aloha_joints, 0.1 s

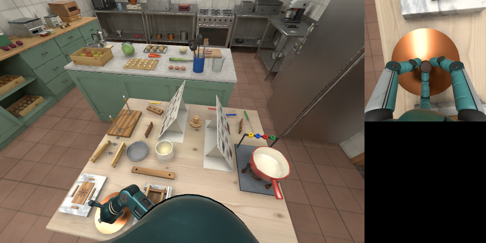R joints -62 -4 100 52 -73 83, 162 378 840, 4 42 -91, 82 -53 -21, 23, tips 0 -18 152, 17 10 152, -18 10 152. Torso joints 751. Base. Head 9 49. Camera 107 12 1643, 65 10 -75, 15 -99 0
[-1.079, -0.066, 1.738, 0.902, -1.278, 1.449, 0.15, 0.000, -0.018, 0.152, 0.017, 0.010, 0.152, -0.018, 0.010, 0.152, 0.751, 0.000, 0.000, 0.000, 0.150, 0.850]

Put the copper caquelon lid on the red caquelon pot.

[-1.080, -0.065, 1.849, 0.879, -1.342, 1.538, 0.05, 0.000, -0.004, 0.145, -0.002, 0.000, 0.142, 0.001, 0.000, 0.142, 0.751, 0.000, 0.000, 0.000, 0.150, 0.850]
